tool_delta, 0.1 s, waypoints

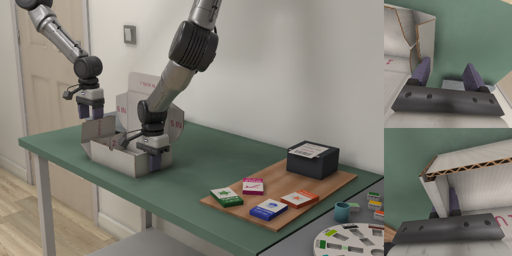R -117 515 1355, 0 100 0, -73 0 68, 9. L -349 420 1573, 0 100 0, -73 0 68, 70. Base. Camera 1339, 0 28 96, 100 -1 0

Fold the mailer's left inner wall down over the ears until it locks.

R499499504500500499498 L503429500500500505501 B500500500
